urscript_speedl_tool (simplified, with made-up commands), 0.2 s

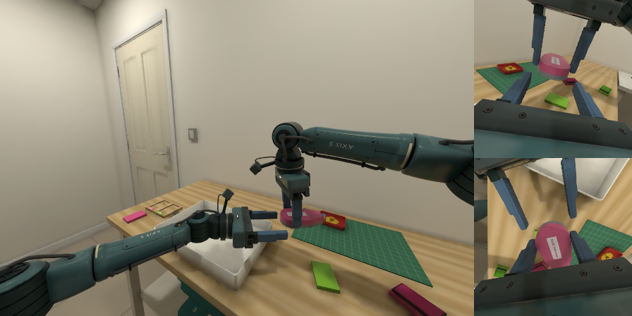R 146 227 384, 12 99 2, -4 -2 100, 59. L 108 257 381, 100 0 5, 5 2 -100, 74. Base. Camera 388, 0 19 98, 100 0 0

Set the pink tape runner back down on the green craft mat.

right: speedl(in_tool([-0.131, 0.037, 0.048, -0.02, 0.00, -0.22]), a=5)
right: rq_move(141)
left: speedl(in_tool([0.010, 0.003, -0.166, 0.00, 0.00, 0.00]), a=5)
left: rq_move(84)
set_base([0.000, 0.000, 0.00])
